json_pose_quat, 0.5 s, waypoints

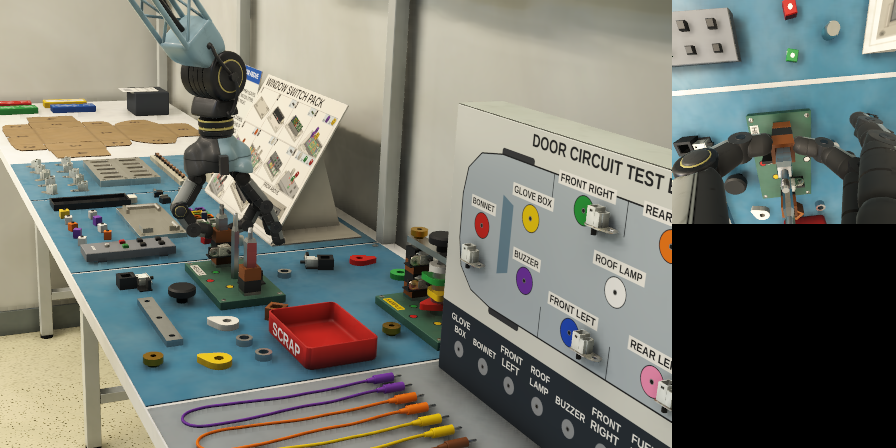R 668 175 66, 4 -2 -100, 96 -26 5, 22, tips 0 -25 157, 30 95 177, 0 20 159, -30 94 176. Base. Camera -37 -1268 564, 52 80 -28, 84 -54 4
{"arm": {"position": [0.668, 0.175, 0.066], "rotation": [0.023, 0.795, 0.606, 0.010], "gripper": 0.022, "thumb": [0.000, -0.025, 0.157], "index": [0.030, 0.095, 0.177], "middle": [0.000, 0.020, 0.159], "ring": [-0.030, 0.094, 0.176]}, "base": [0.000, 0.000, 0.000]}

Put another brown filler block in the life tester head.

{"arm": {"position": [0.668, 0.175, 0.065], "rotation": [0.021, 0.795, 0.606, 0.013], "gripper": 0.024, "thumb": [0.000, -0.026, 0.157], "index": [0.030, 0.095, 0.176], "middle": [0.000, 0.021, 0.159]}}
